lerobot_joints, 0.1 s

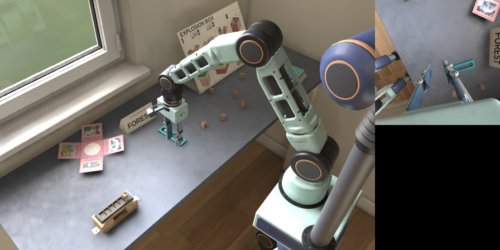R joints -5 31 0 104 0 44 -78, 518 39 118, 1 0 -100, 99 -12 1, 36. Torso joints 406. Base. Camera -90 722 1108, 44 -55 -71, -78 -62 0
{"j1.pos": -4.9, "j2.pos": 31.1, "j3.pos": -0.3, "j4.pos": 103.9, "j5.pos": 0.1, "j6.pos": 44.4, "j7.pos": -78.3, "grip.pos": 26, "t1.pos": 406.1, "forward.pos": 0.0, "left.pos": 0.0, "turn_left.pos": 0.0}

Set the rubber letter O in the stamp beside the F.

{"j1.pos": 2.3, "j2.pos": 31.2, "j3.pos": -0.4, "j4.pos": 103.7, "j5.pos": 0.3, "j6.pos": 44.5, "j7.pos": -85.3, "grip.pos": 26, "t1.pos": 406.1, "forward.pos": -0.1, "left.pos": 0.0, "turn_left.pos": 0.0}
